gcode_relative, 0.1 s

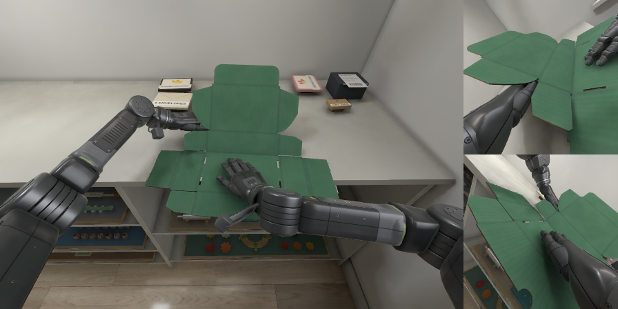R 479 -20 781, 23 8 -97, 90 35 24, 32, tips 55 104 75, 26 146 93, 3 156 96, -19 147 95, -39 121 87. L 695 106 805, 10 -30 -95, -45 83 -31, 27, tips 54 -104 75, 27 -143 97, 4 -150 106, -17 -145 97, -39 -120 89. Base. Head 0 36. Camera 159 1 1273, 71 0 -71, 0 -100 0

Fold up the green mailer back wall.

T1 G91 G1 X0.0 Y0.0 Z0.0 A0.0 B0.0 C0.0 S17.0
T1 M100 (ring) 0.1 -1.1 0.4
T2 G91 G1 X-6.6 Y0.0 Z6.9 A0.6 B1.4 C-2.4 S27.9
T2 M100 (thumb) 1.6 0.2 0.7
